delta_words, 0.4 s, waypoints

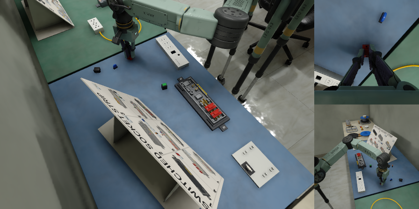R -133 600 622, 0 100 0, -90 0 45, 11. Base. Camera 632, -2 86 51, 100 2 0

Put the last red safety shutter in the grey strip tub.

R right 58 up 31 near 50 cw 6 close 11 B500500500
